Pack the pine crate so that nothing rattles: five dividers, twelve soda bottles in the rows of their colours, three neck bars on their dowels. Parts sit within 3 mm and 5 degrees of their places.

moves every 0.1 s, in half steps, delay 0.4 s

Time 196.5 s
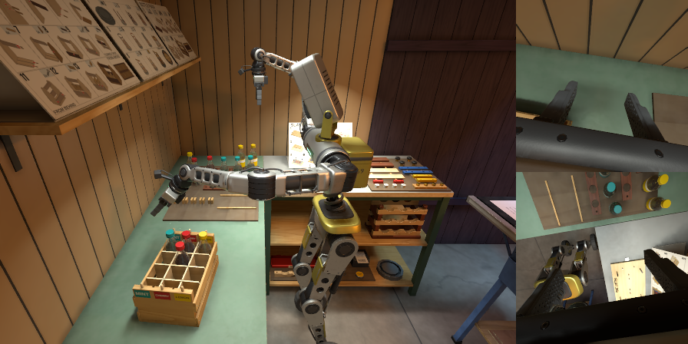C527 R504583608500600500497500600110e570557625 L402655482433573509513500599066e498607442

L499498502 B500500424
B500500422
B500500422
B500500423
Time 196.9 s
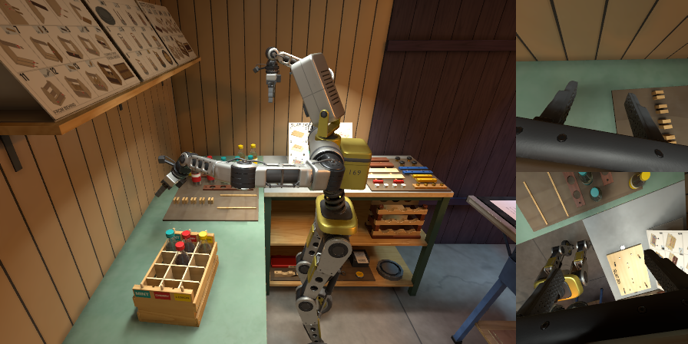C527 R523583622500600500517500598110e592557625 L398655519436573522533500594066e484607461

B500500426
B500500430
B500500434
L499500498 B500500440
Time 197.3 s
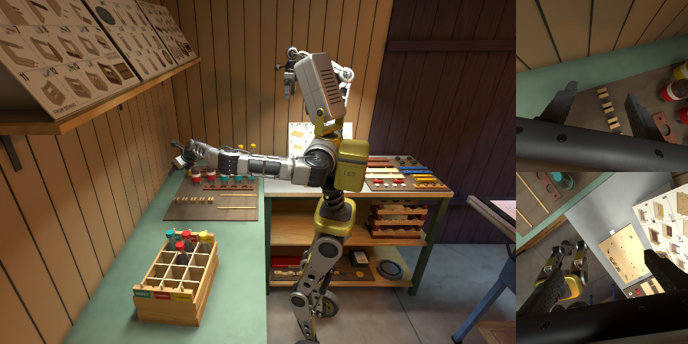C527 R549583633500600500541500591110e617557619 L403655564443574537555500584066e472607486

B500500448
B500500456
R498500499 B500500465
L499500498 B500500475
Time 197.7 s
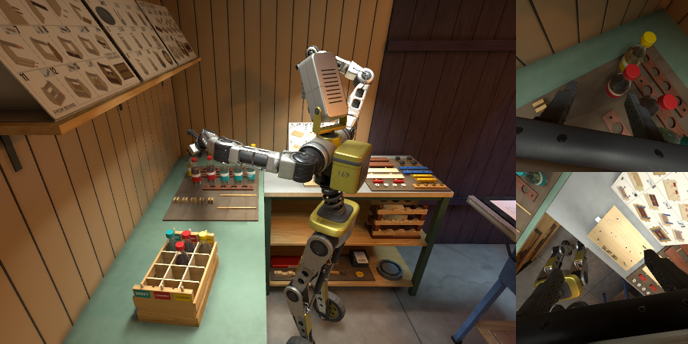C527 R576583637500600500561500579110e636557610 L418655604453573549573500569066e467607509

B500500485
R496500499 L497500497
hold
hold
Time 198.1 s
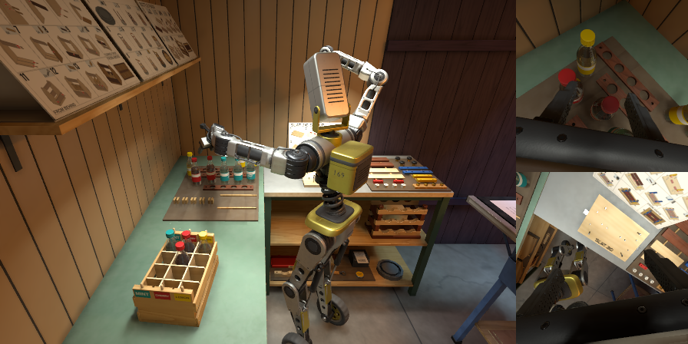C527 R589583637500600500569500572110e646557603 L428655622459573554580500560066e467607522

L502500501
hold
hold
L500502500500500500482
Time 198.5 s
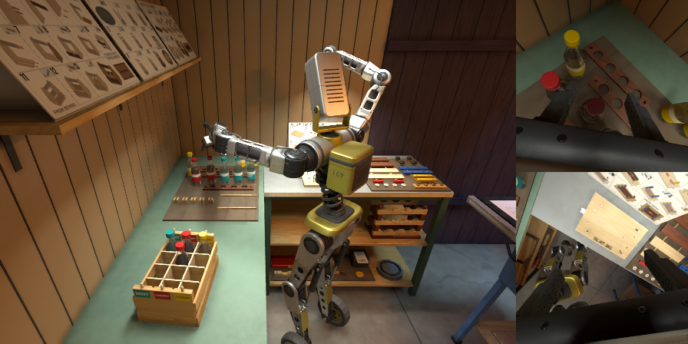C527 R590583637500600500570500571110e646557602 L429655623459573554580500559066e467607523

L501518496
L505534491
L503546490
L502548494502502501500
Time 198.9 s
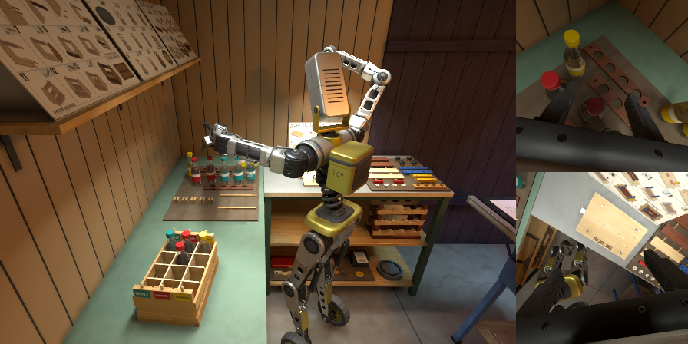C527 R590583637500600500570500571110e646557602 L429655623459573555580500559065e467607523

L501540498
L500528500500500500500
L502514501
hold
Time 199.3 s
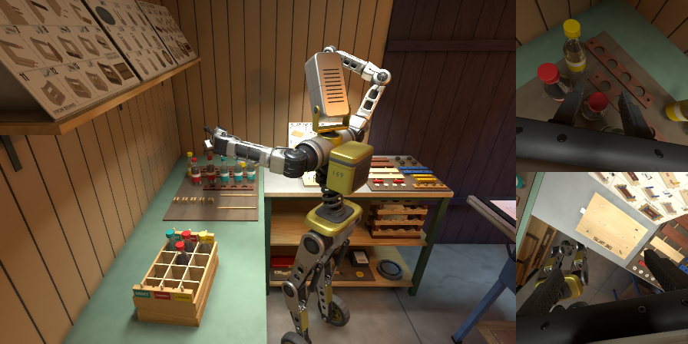C527 R590583637500600500570500571110e646557602 L429663621460573555581500559048e466611521

L500500500
hold
L500500500500500500460
L500500500500500500460
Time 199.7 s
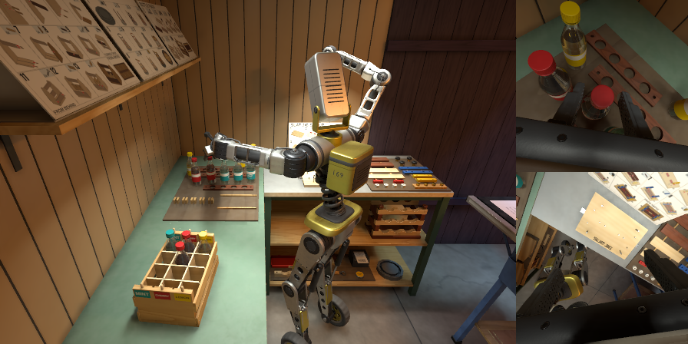C527 R590583637500600500570500571110e646557602 L430668621460573555581500559048e466613522

L500500500500500500460
L500500500500500500490
L500496500500500500490
L500476500500500500490
L500450500
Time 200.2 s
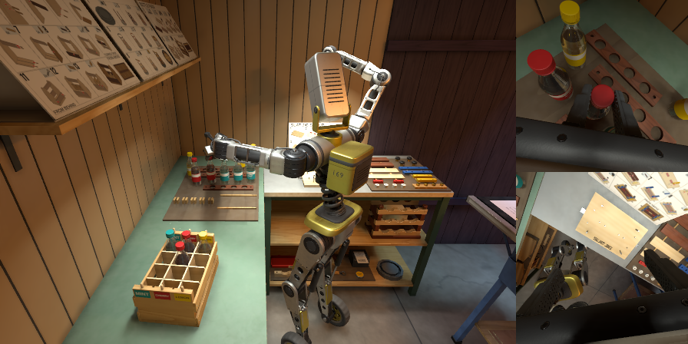C527 R590583637500600500570500571110e646557602 L430668621460573555581500559028e466613522

L499420502
L500404500
L500398500
L501398498
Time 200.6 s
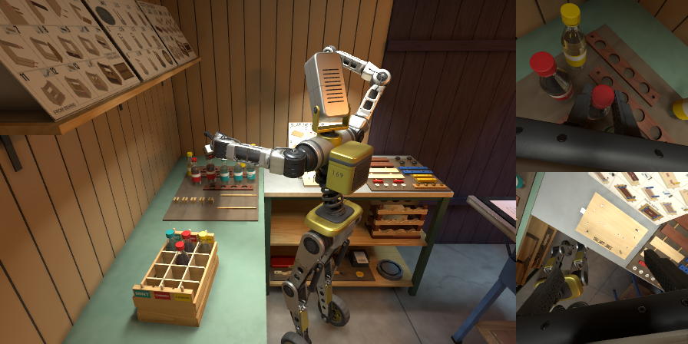C527 R590583637500600500570500571110e646557602 L430663621460573555581500559028e466610521

L494398490502498501500
L486404475500494500500
L476420452500490500500e498456464
L468438431501488502500
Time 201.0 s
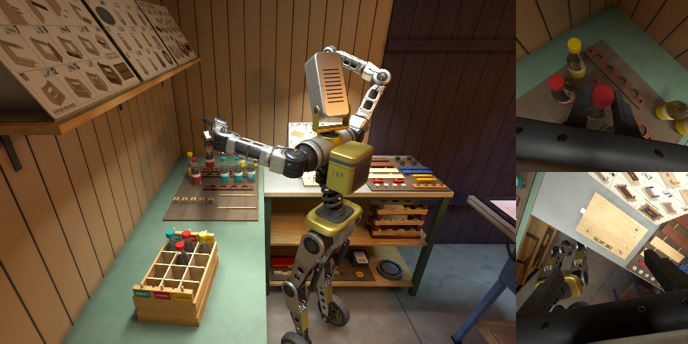C527 R590583637500600500570500571110e646557602 L429639621460573555581500559028e466601520

L460462416502486501500
L455480410500484500500
L456492413500484500500
L461500418500484500500
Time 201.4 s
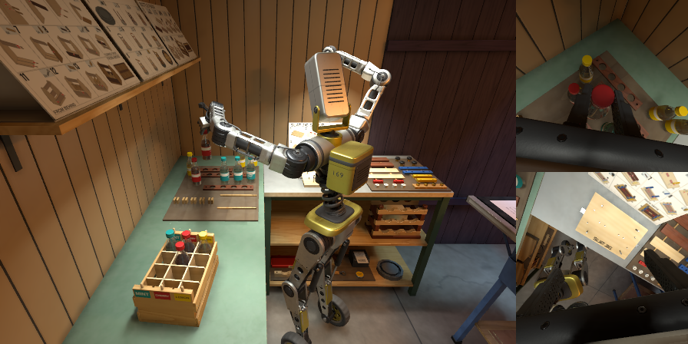C527 R590583637500600500570500571110e646557602 L425624611456573552577500564028e465592512

L469500433500488500500
L478500454500492500500
L490500478
hold
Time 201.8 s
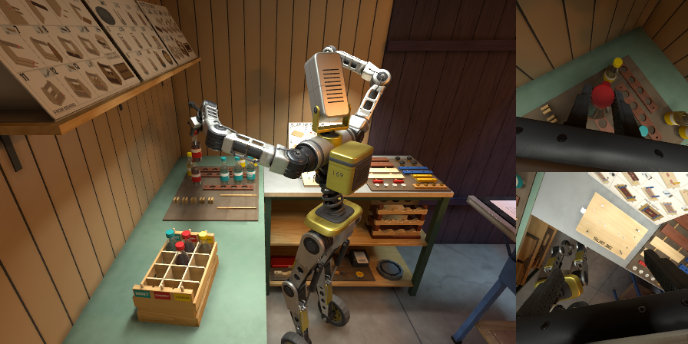C527 R590583637500600500570500571110e646557602 L414622590450573546567500574028e462592497

hold
L501496498
hold
B500500505
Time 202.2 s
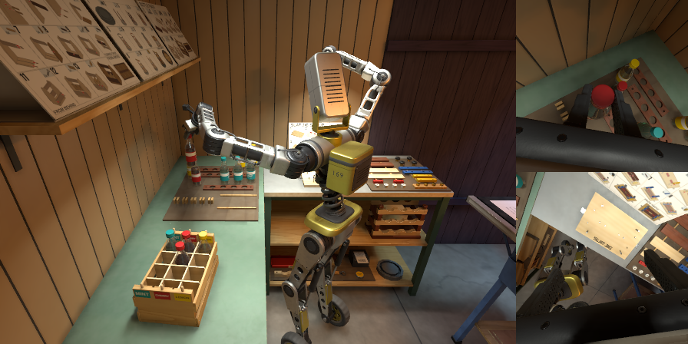C527 R590583637500600500570500571110e646557602 L412622585449573545566500575028e462593493

B500500514
L500498500 B500500524
L499498498 B500500533
R498500499 L499498498500498500500 B500500542
B500500550
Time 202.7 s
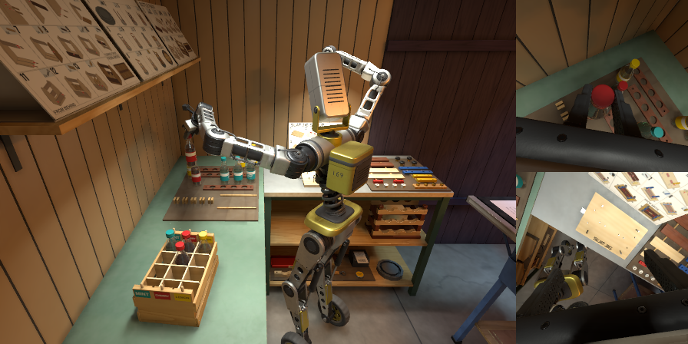C527 R589583637500600500569500572110e645557604 L412622583448573544565500576028e462593490

L501498498 B500500558
B500500564
L501498496 B500500569
B500500573
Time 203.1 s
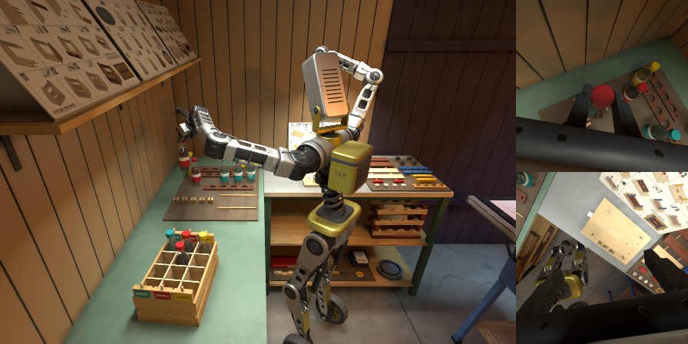C527 R575583637500600500561500579110e634557611 L405622564443573537555500583028e467593476

R500500500 B500500576
B500500578
R501500498 B500500578
B500500577
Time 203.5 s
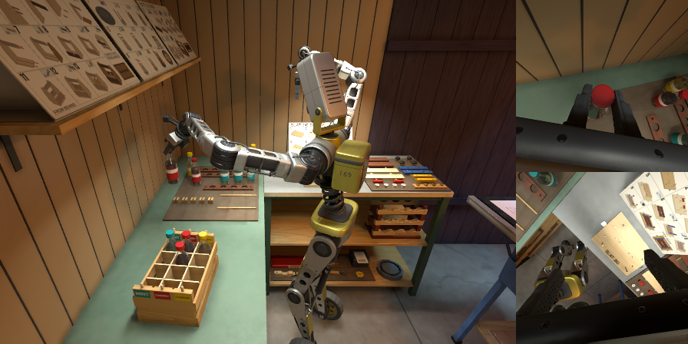C527 R548583633500600500541500591110e613557620 L400622521436573523534500594028e479593452

B500500576
B500500573
B500500568
B500500562
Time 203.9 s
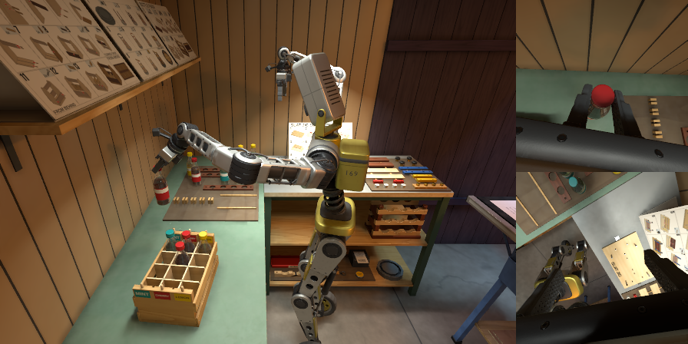C527 R525583623500600500521500598110e588557625 L404622483433573509514500599028e499593430

B500500556
R501500502 B500500549
L499498502 B500500541
B500500532
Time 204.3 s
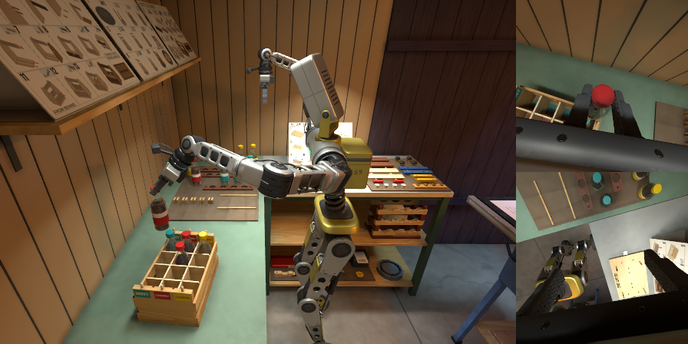C527 R504583608500600500499500600110e566557624 L417622445432573494492500600028e520593414

R501500502 L499498504 B500500522
B500500512
R501500502 L499496504
R501500502
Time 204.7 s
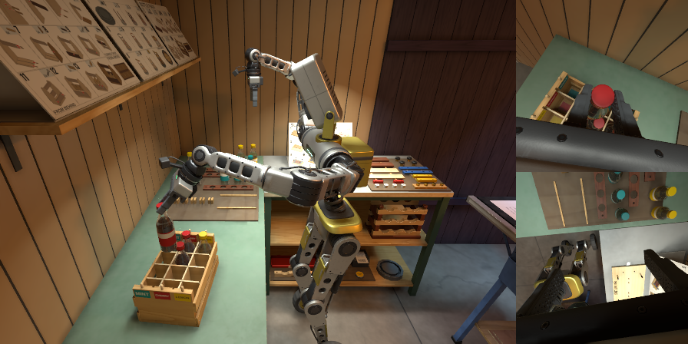C527 R492583596500600500484500599110e553557621 L429622422434573485478500597028e534593407

hold
L502498501
hold
hold
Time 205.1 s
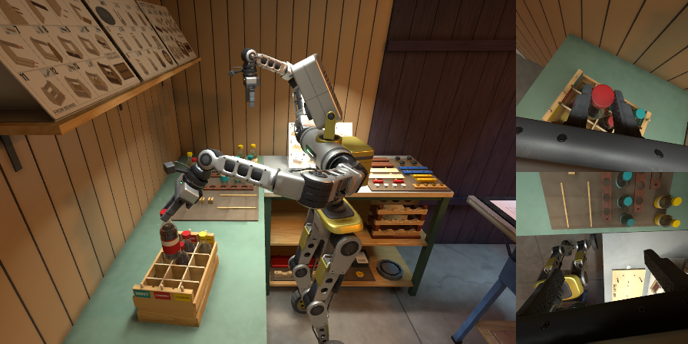C527 R490583594500600500481500598110e551557621 L432622418434573483474500597028e536593407

hold
L502524501
L502550501499500502500
L502570499
L500572500
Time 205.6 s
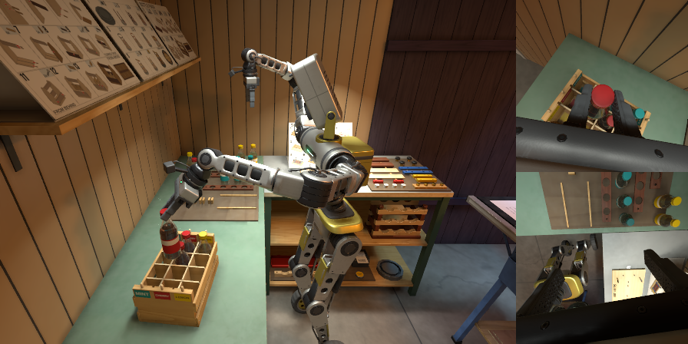C527 R490583594500600500481500598110e551557621 L432623418434573483475500597028e536593407

L501564502
L502552501
L502554501
L502564501
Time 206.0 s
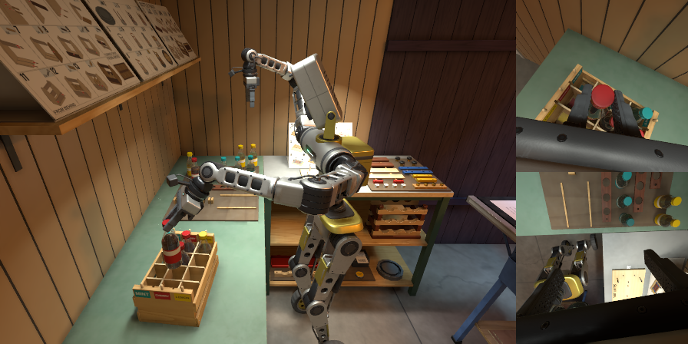C527 R490583594500600500481500598110e551557621 L432636418434573482475500597028e537599404

L500574500e494524500
L500578500e493522502
L501564502
L502546501
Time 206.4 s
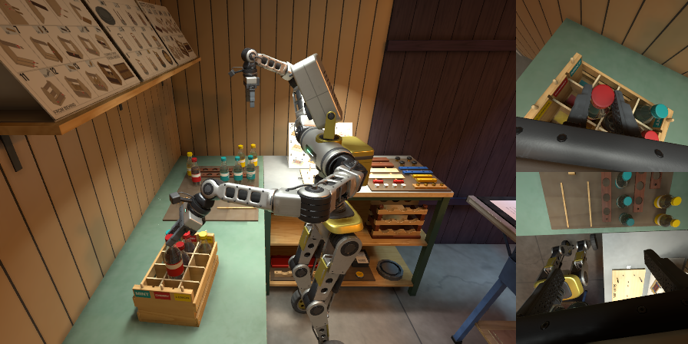C527 R490583594500600500481500598110e551557621 L432650418434573482474500597028e536604404

L502528501
L502516501
hold
hold
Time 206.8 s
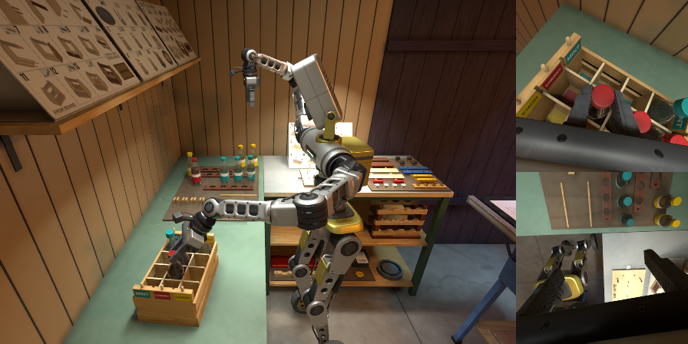C527 R490583594500600500481500598110e551557621 L432665418434573483475500597028e535609404

L500500500500500500510
L500500500500500500509
L502502501
hold
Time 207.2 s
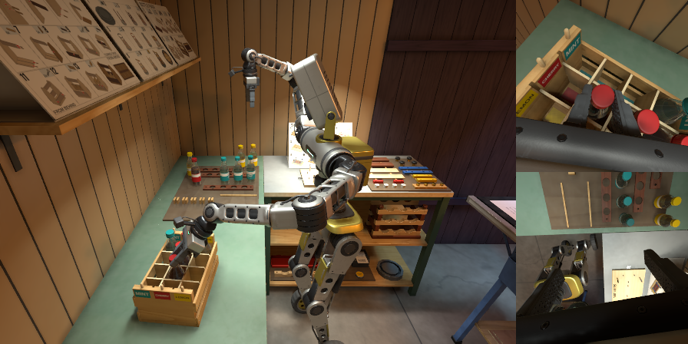C527 R490583594500600500481500598110e551557621 L432667418434573482475500597028e535610404

L501498498
L501476498
L496452501
L478442504
L455444506501500498529
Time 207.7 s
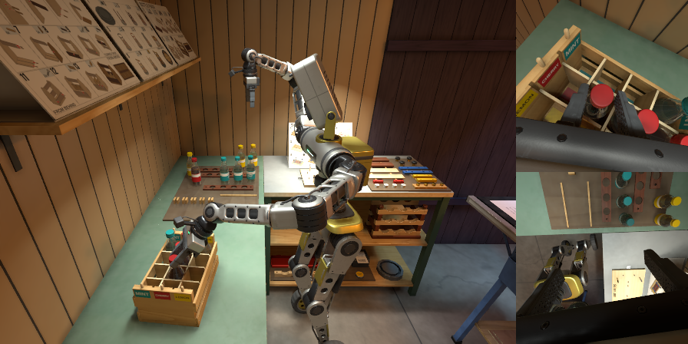C527 R490583594500600500481500598110e551557621 L432667419434573483475500597037e535610404

L433470510
L420494512500498500500
L433506510
L452506507
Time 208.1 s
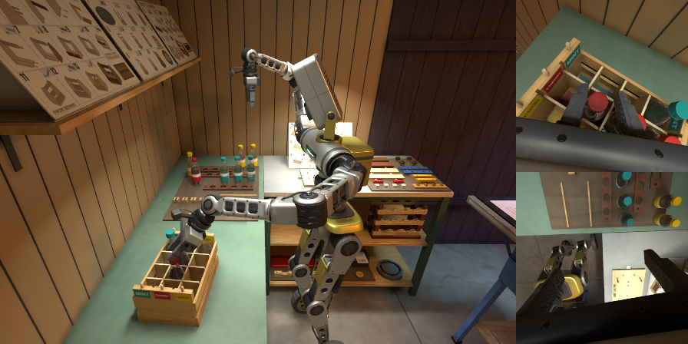C527 R490583594500600500481500598110e551557621 L427655419434573483475500597039e532606407

L476502504
hold
hold
hold
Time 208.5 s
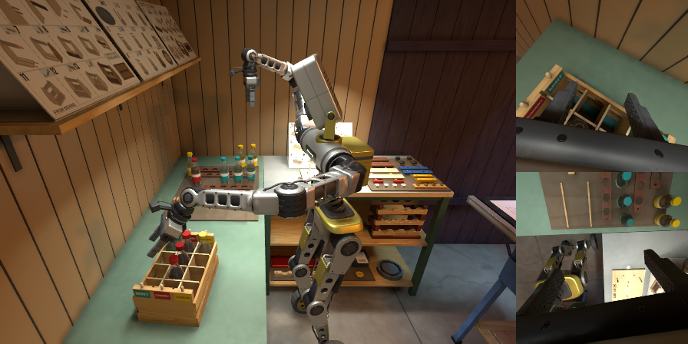C527 R490583594500600500481500598110e551557621 L414655421435574482474500596066e520609419

hold
B500500495
B500500487
B500500477
R501500502 L499500504 B500500468
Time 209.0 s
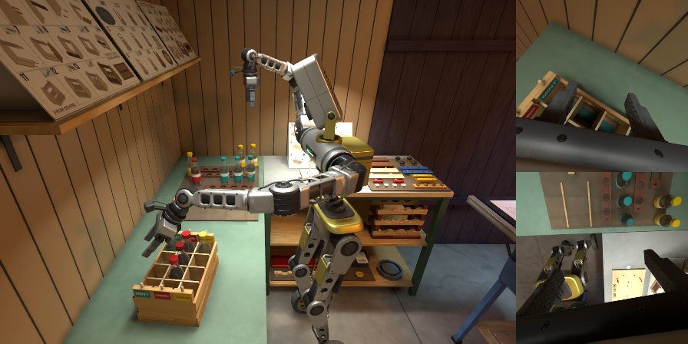C527 R490583594500600500481500598110e551557621 L412655421434573482474500596066e519609420

B500500459
L499500502 B500500452
B500500445
L499500502 B500500438
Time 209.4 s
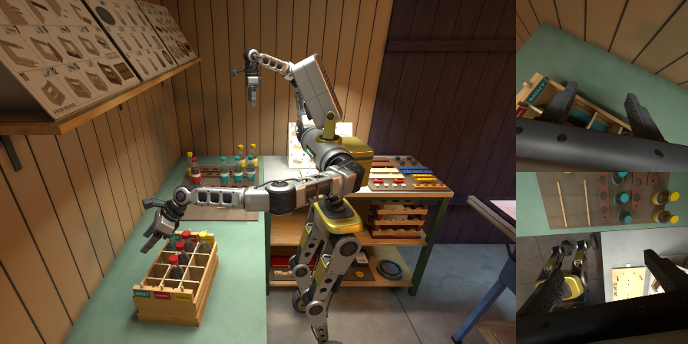C527 R494583598500600500486500599110e557557622 L407655430433573486479500598066e513609424

B500500432
R501500502 L499500502500502500500 B500500428
B500500425
B500500423
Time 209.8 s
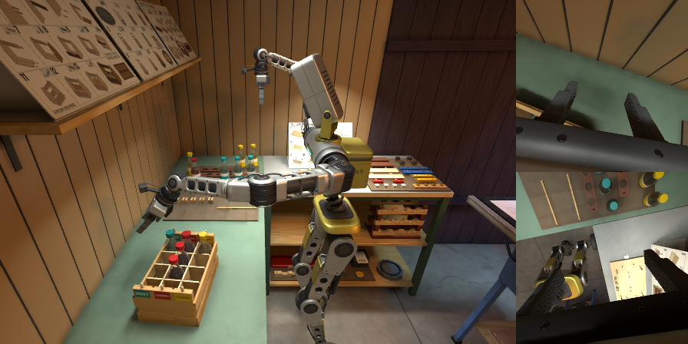C527 R508583611500600500502500600110e575557625 L395655459432573496494500600066e497609438

B500500422
B500500421
B500500422
B500500424
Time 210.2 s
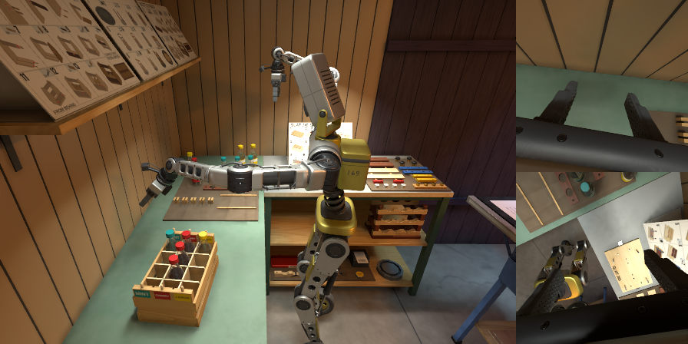C527 R533583627500600500527500596110e599557624 L385655509434573514521500598066e480609459

B500500428
B500500432
B500500438
B500500444
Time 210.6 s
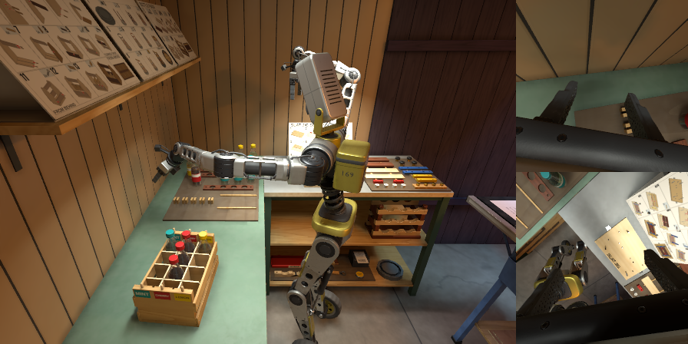C527 R557583635500600500547500588110e624557616 L387655551438573528541500591066e468609485

B500500451
R498500499 B500500458
L499500498 B500500467
B500500476
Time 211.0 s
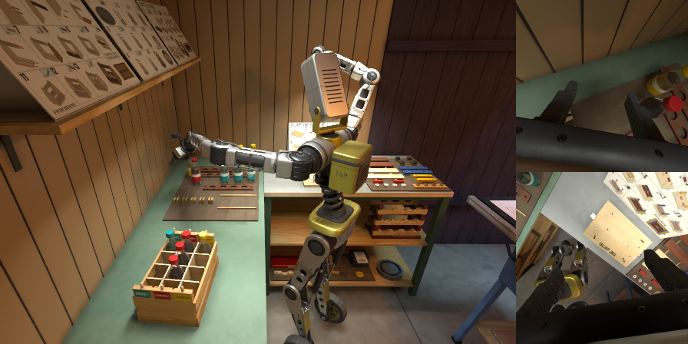C527 R581583637500600500564500577110e642557606 L397655590445573540559500581066e464609508

R498500499 L499500498 B500500485
L499500498500498500500
R498500499
hold
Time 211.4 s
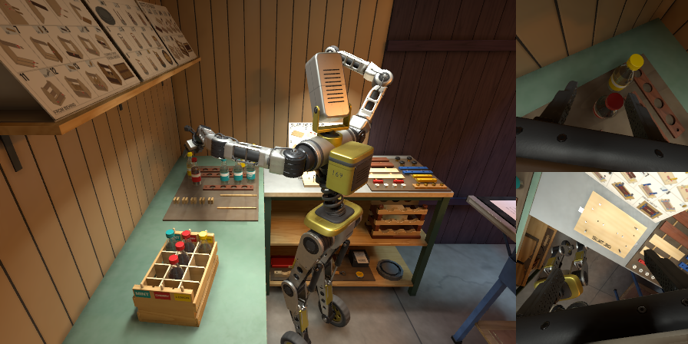C527 R595583637500600500573500568110e650557599 L407655611450573546568500573066e463609520

hold
hold
L501518502500504500482
L502536507500506500500
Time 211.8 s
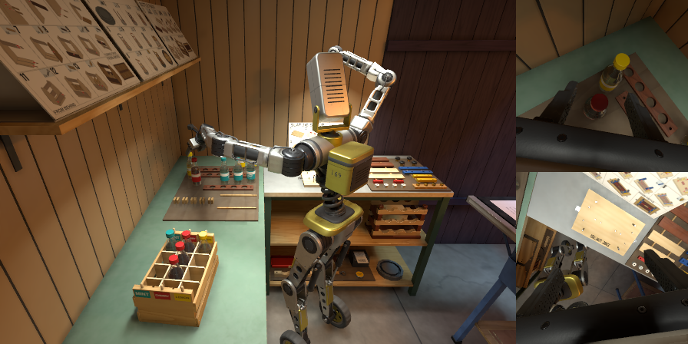C527 R597583636500600500574500567110e651557599 L408655614450573547569500573066e463609521

L502546507
L501546502500502500500
L500538500
L500528500
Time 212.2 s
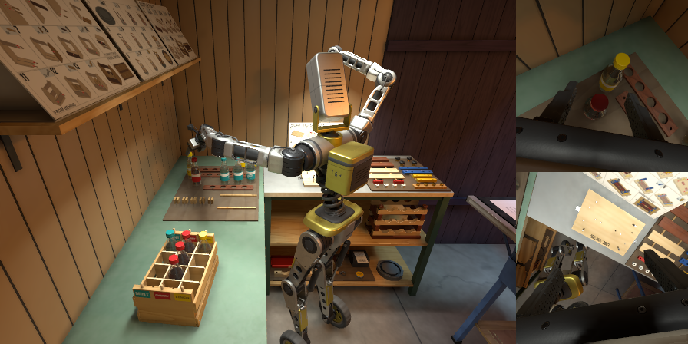C527 R597583636500600500574500567110e651557599 L408658614451573547570500571048e463611522

L500516500
hold
hold
L500498500500500500460
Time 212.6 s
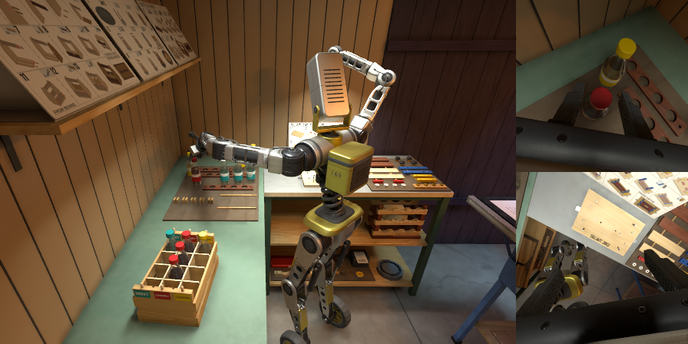C527 R597583636500600500574500567110e651557599 L409667615452573548571500570048e463615523

L500498500500500500460
L500500500500500500460
hold
L500496500
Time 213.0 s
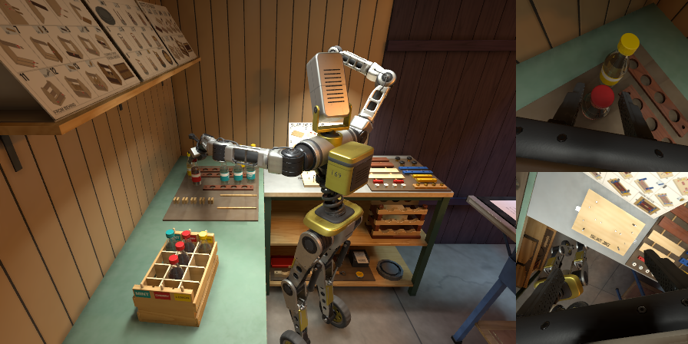C527 R597583636500600500574500567110e651557599 L409668615452573548571500570028e463615523

L500476500
L500450500
L501420498
L502404492
L502398486502498501500
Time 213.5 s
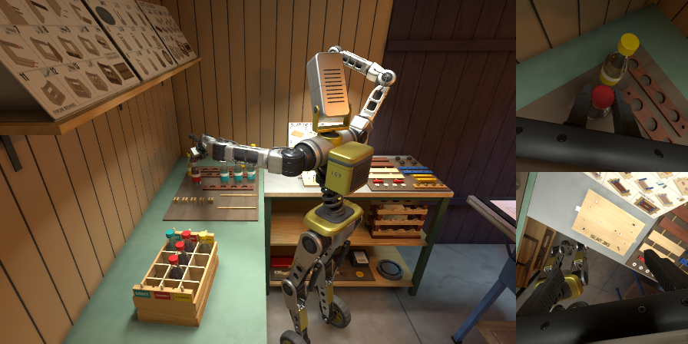C527 R596583636500600500574500567110e651557599 L408666615452574548571500570028e463615523

L502400478502496501500
L504404464502494501500
L507412448500492500500
L505426431499490502500
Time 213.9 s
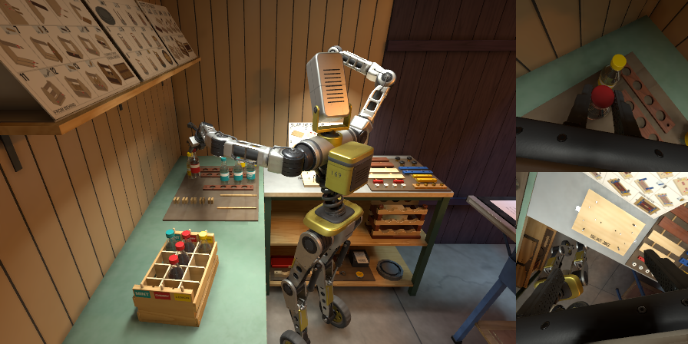C527 R596583636500600500574500567110e651557599 L409647613452574548571500571028e463606520

L507440419502488501500e490466424
L509460409500486500500
L509478409500486500500
L506492427500488500500
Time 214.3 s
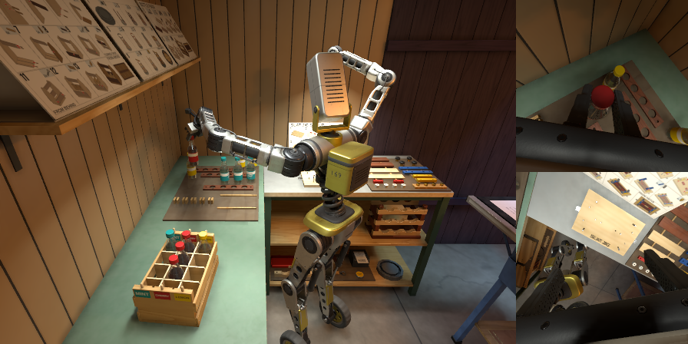C527 R597583636500600500574500567110e651557599 L410628602449573545566501575028e461597509

L504498449500492500500
L503500476500496500500
L502500492
hold
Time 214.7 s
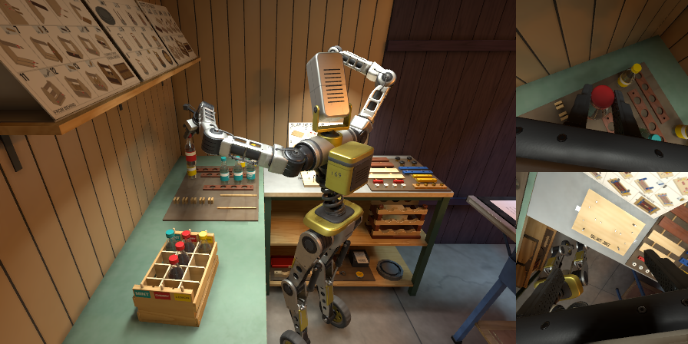C527 R597583636500600500574500567110e651557599 L412622583445573540558500581028e460594492

hold
B500500501
B500500505
B500500513
B500500523
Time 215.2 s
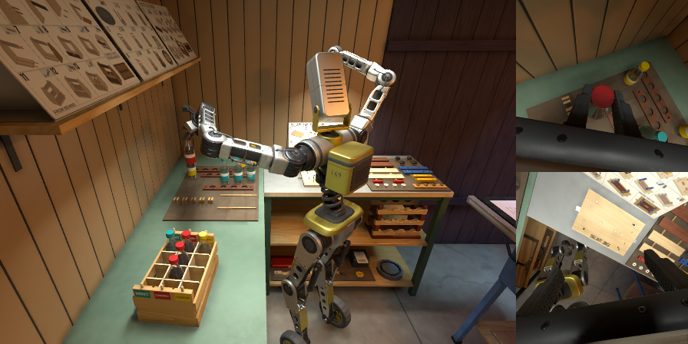C527 R596583636500600500574500567110e651557599 L412622580444573539557500582028e460594490

B500500532
R498500499 L499498498 B500500541
B500500549
L501498498 B500500556
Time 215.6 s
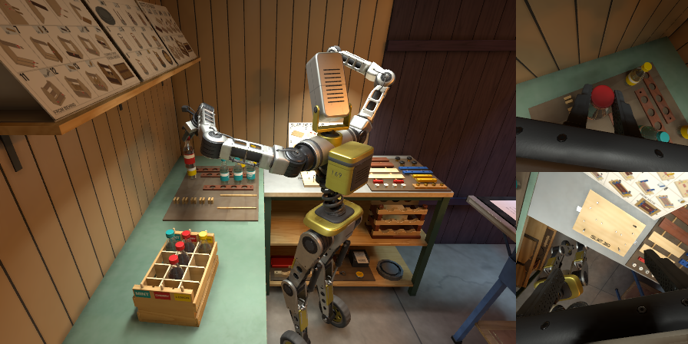C527 R593583637500600500572500569110e648557601 L411622576443573537555500584028e461594485

L501498496 B500500562
B500500568
B500500573
B500500576
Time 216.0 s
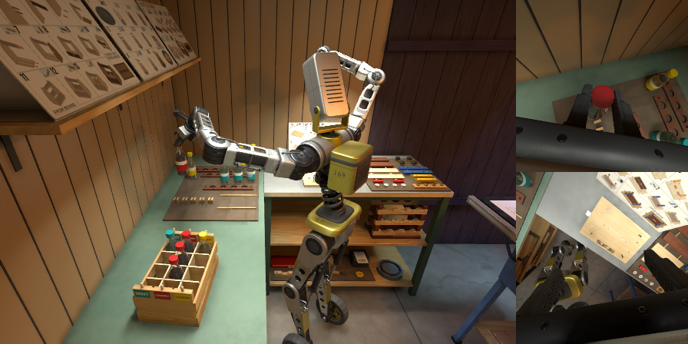C527 R574583637500600500560500580110e635557610 L404622547438573528541500591028e467594467

R500500500 B500500578
B500500579
R501500498 B500500578
B500500577
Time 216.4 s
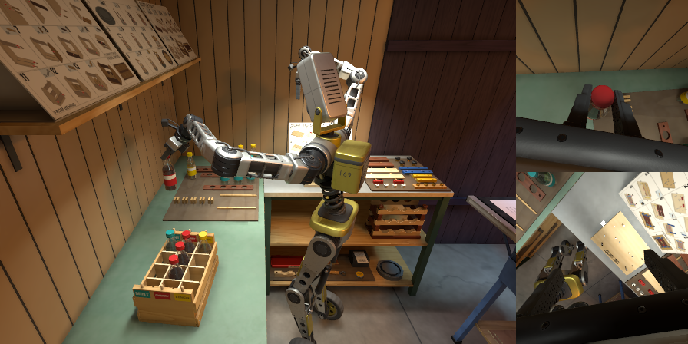C527 R552583634500600500544500590110e614557620 L402622512434573515522500597028e482595443

B500500575
B500500572
B500500567
B500500561
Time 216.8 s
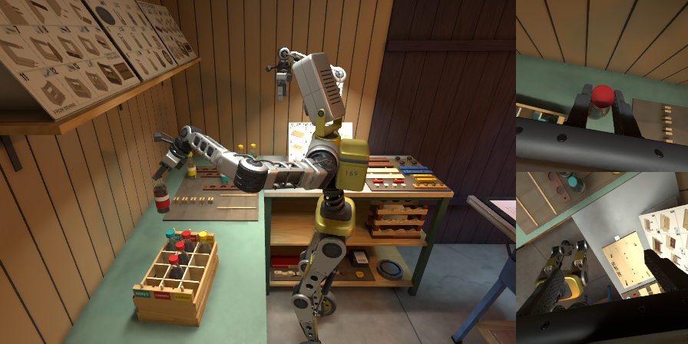C527 R525583623500600500521500598110e589557625 L409622469432573499498500600028e504595422

R501500502 B500500555
B500500548
L499498502 B500500539
B500500530
